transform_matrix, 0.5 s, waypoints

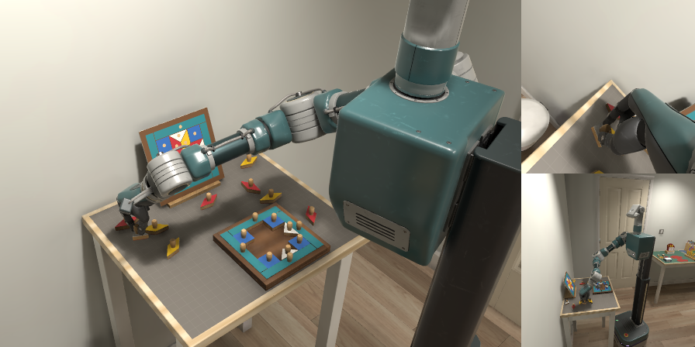R 578 102 75, 1 -1 -100, 100 1 1, 1, tips 15 35 125, 16 59 125, 7 44 67, -9 40 59, -21 39 54. Camera -163 673 923, 46 -65 -61, -80 -60 3
matrix: -0.011 1.000 0.006 0.578 1.000 0.011 -0.005 0.102 -0.005 0.006 -1.000 0.075; gripper: 0.001; thumb: 0.015 0.035 0.125; index: 0.016 0.059 0.125; middle: 0.007 0.044 0.067; ring: -0.009 0.040 0.059; little: -0.021 0.039 0.054

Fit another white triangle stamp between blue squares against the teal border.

matrix: -0.348 0.938 0.007 0.529 0.938 0.348 -0.003 0.040 -0.006 0.005 -1.000 0.088; gripper: 0.000; thumb: 0.015 0.045 0.122; index: 0.017 0.050 0.123; middle: 0.007 0.044 0.065; ring: -0.010 0.041 0.058; little: -0.021 0.040 0.052
